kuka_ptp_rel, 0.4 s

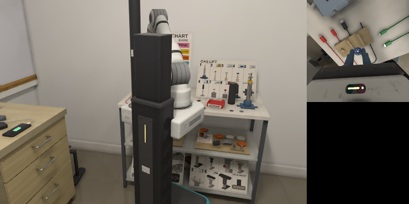R joints -52 45 94 1 41 53, 414 458 97, 0 1 -100, -2 -100 -1, 23. Torso joints 488. Base. Camera -991 -608 606, 76 55 -34, 58 -81 0

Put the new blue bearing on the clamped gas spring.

PTP_REL {A1 8.30, A2 -7.92, A3 8.54, A4 -0.05, A5 -0.61, A6 -8.26}
GRIP(0.3)
